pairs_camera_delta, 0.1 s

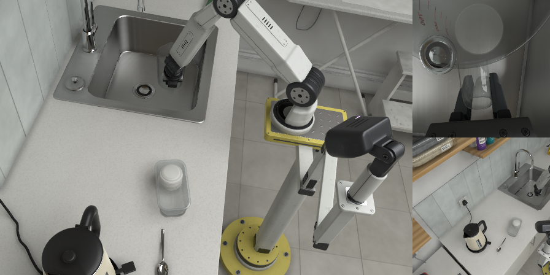R -132 -211 1551, -15 19 97, 99 3 14, 22. Camera 1941, 13 -61 -78

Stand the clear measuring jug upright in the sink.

position x=-1 y=+8 z=+11 rotation rx=+0.2 ry=+0.0 rz=+0.0 grip=-22
